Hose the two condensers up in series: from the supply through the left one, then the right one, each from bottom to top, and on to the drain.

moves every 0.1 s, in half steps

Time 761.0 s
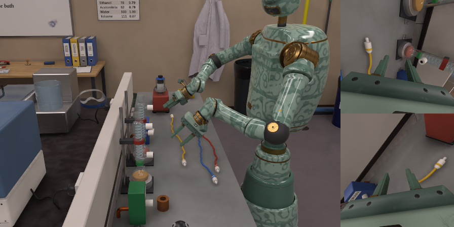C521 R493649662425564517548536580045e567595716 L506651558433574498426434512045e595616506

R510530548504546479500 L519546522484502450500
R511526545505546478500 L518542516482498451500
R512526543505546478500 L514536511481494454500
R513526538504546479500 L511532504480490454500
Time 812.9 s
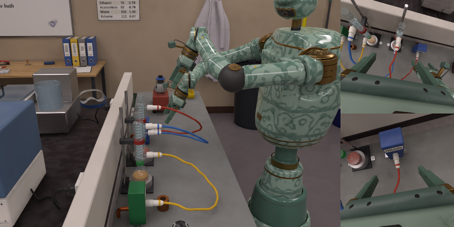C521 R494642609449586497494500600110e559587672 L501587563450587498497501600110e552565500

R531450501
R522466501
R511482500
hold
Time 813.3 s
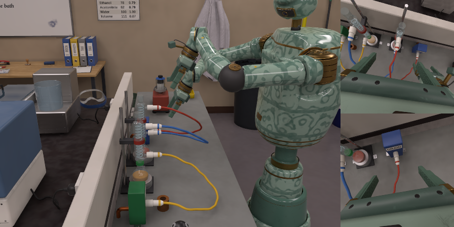C521 R498636609449586497494500600110e559583675 L501587563450587498497501600110e552565500

hold
hold
hold
hold
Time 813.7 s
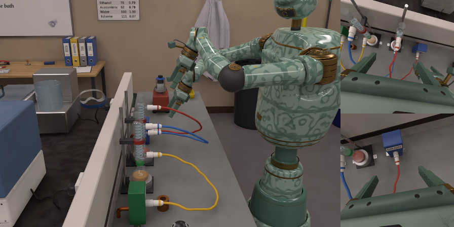C521 R498636609449586497494500600110e559583675 L501587563450587498497501600110e552565500

hold
hold
hold
hold
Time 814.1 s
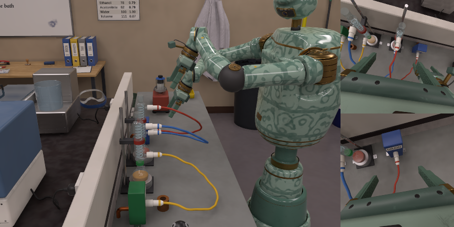C521 R498636609449586497494500600110e559583675 L501587563450587498497501600110e552565500

done
